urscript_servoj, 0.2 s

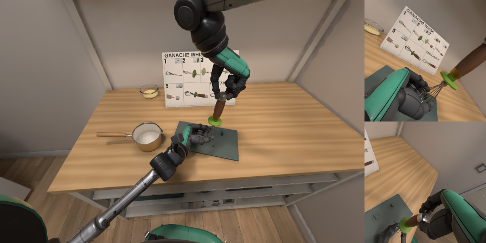R joints 132 10 -115 89 108 -105 140, 460 -54 296, -4 3 -100, 25 -97 -4, 15, tips 12 31 124, 24 59 126, 5 61 125, -10 43 56, -22 42 51. L joints 0 21 -35 120 -13 -28 108, 454 -37 119, 38 -89 -25, -92 -40 0, 21, tips 15 -27 124, 21 -62 126, 4 -64 126, -12 -58 122, -28 -59 109. Torso joints 285. Base. Head 9 41. Camera 119 13 521, 69 11 -72, 15 -99 -1
servoj([2.3109, 0.1796, -2.0149, 1.5602, 1.8790, -1.8282, 2.4508]) # right
rq_move(216) # right
set_thumb([0.012, 0.031, 0.124]) # right
set_index([0.024, 0.059, 0.126]) # right
set_middle([0.005, 0.061, 0.125]) # right
set_ring([-0.010, 0.043, 0.056]) # right
set_little([-0.022, 0.042, 0.051]) # right
servoj([-0.0037, 0.3632, -0.6161, 2.1013, -0.2267, -0.4951, 1.8888]) # left
rq_move(200) # left
set_thumb([0.015, -0.027, 0.124]) # left
set_index([0.021, -0.062, 0.126]) # left
set_middle([0.004, -0.064, 0.126]) # left
set_ring([-0.012, -0.058, 0.122]) # left
set_little([-0.028, -0.059, 0.109]) # left
set_torso([0.285])
set_base([0.000, 0.000, 0.0000])
set_head([0.1509, 0.7204])

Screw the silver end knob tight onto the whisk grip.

servoj([2.2699, 0.0990, -2.0444, 1.3810, 2.0294, -1.9451, 2.6858]) # right
rq_move(255) # right
set_thumb([0.024, 0.059, 0.113]) # right
set_index([0.021, 0.044, 0.119]) # right
set_middle([0.005, 0.047, 0.119]) # right
set_ring([-0.010, 0.043, 0.055]) # right
set_little([-0.021, 0.042, 0.051]) # right
servoj([-0.0084, 0.3565, -0.6137, 2.1040, -0.2344, -0.5005, 1.8898]) # left
rq_move(241) # left
set_thumb([0.017, -0.053, 0.115]) # left
set_index([0.020, -0.049, 0.121]) # left
set_middle([0.004, -0.049, 0.118]) # left
set_ring([-0.013, -0.057, 0.122]) # left
